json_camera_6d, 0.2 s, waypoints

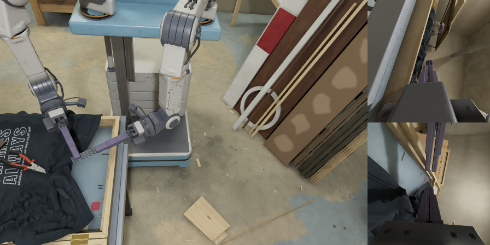R -309 94 703, 50 85 -18, 29 -36 -88, 0. L -252 78 728, -82 40 -41, 27 -35 -90, 4. Camera 702, 10 -63 -77
{"right": {"position": [-0.309, 0.094, 0.703], "rotation": [0.816, -0.386, 0.430, 0.294, -0.364, -0.884], "gripper": 0.000}, "left": {"position": [-0.252, 0.078, 0.728], "rotation": [0.500, 0.847, -0.181, 0.273, -0.352, -0.895], "gripper": 0.004}}

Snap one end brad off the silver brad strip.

{"right": {"position": [-0.309, 0.094, 0.703], "rotation": [0.816, -0.386, 0.430, 0.294, -0.364, -0.884], "gripper": 0.000}, "left": {"position": [-0.252, 0.079, 0.728], "rotation": [0.501, 0.846, -0.182, 0.291, -0.363, -0.885], "gripper": 0.007}}
